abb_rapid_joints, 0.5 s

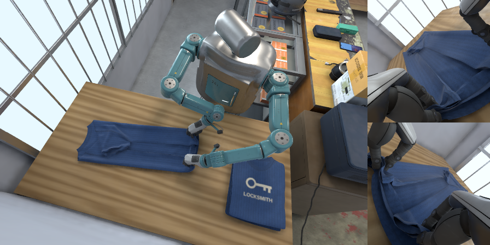R joints 93 -2 -101 100 56 -115 144, 446 1 38, 6 -5 -100, 73 -68 8, 0, tips 15 36 125, 21 49 125, 6 50 125. L joints 93 32 -95 79 103 -40 -28, 595 76 38, 3 -7 -100, -40 91 -7, 1, tips 16 -34 125, 21 -50 126, 5 -49 125. Torso joints 228. Base. Camera 894 187 1045, -43 -24 -87, -55 83 4
T_ROB_R: MoveAbsJ [92.7,-2.1,-101.4,100.2,55.9,-115.3,143.9], vmax, fine, tool0;
T_ROB_R: g_MoveTo 0.0;
T_ROB_R: Set_thumb [15.1,35.8,124.9];
T_ROB_R: Set_index [21.2,48.7,125.1];
T_ROB_R: Set_middle [5.6,49.7,125.4];
T_ROB_L: MoveAbsJ [92.8,31.8,-95.5,79.3,102.6,-40.5,-27.6], vmax, fine, tool0;
T_ROB_L: g_MoveTo 0.7;
T_ROB_L: Set_thumb [15.6,-33.9,124.8];
T_ROB_L: Set_index [21.3,-49.9,125.5];
T_ROB_L: Set_middle [4.8,-49.4,125.2];
Set_torso [227.6];
Set_base [0.0,0.0,0.0];

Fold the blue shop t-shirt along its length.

T_ROB_R: MoveAbsJ [100.2,-0.4,-101.3,103.5,63.1,-114.7,144.6], vmax, fine, tool0;
T_ROB_R: Set_thumb [20.3,77.3,102.3];
T_ROB_R: Set_index [17.8,22.2,110.3];
T_ROB_R: Set_middle [4.8,36.2,117.4];
T_ROB_L: MoveAbsJ [96.2,30.9,-94.3,79.3,104.0,-43.4,-25.6], vmax, fine, tool0;
T_ROB_L: g_MoveTo 0.0;
T_ROB_L: Set_thumb [20.6,-75.4,103.3];
T_ROB_L: Set_index [17.6,-21.4,109.4];
T_ROB_L: Set_middle [5.1,-35.8,117.0];
Set_torso [228.4];
Set_base [0.0,-0.3,0.0];
